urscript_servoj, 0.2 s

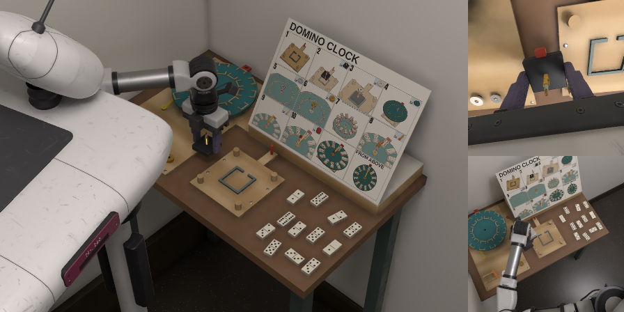R joints -60 85 90 115 94 92 135, 685 18 59, 0 0 -100, -17 -99 0, 54. Torso joints 626. Base. Camera -527 -735 1422, 62 35 -70, 47 -88 -2
servoj([-1.0476, 1.4912, 1.5692, 2.0130, 1.6464, 1.6068, 2.3489])
rq_move(130)
set_torso([0.626])
set_base([0.000, 0.000, 0.0000])

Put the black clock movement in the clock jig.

servoj([-0.9534, 1.4936, 1.5747, 2.0736, 1.6443, 1.6053, 2.2462])
rq_move(152)
